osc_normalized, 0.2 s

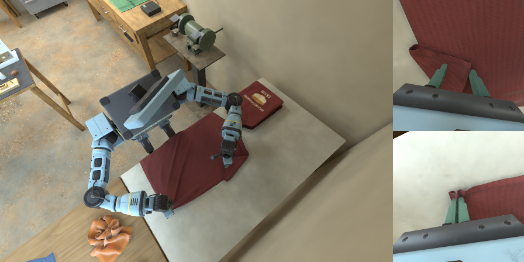R 553 -195 15, 0 0 -100, -100 5 0, 4. L 532 245 36, 4 -3 -100, -88 47 -4, 54. Base. Camera 812 -76 1215, -42 23 -88, 58 81 -7

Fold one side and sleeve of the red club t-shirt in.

[0.000, 0.000, 0.000, 0.000, 0.000, 0.000, 0.95, -0.018, 0.013, -0.040, 0.000, 0.000, 0.000, 0.03, 0.000, 0.000, 0.000]
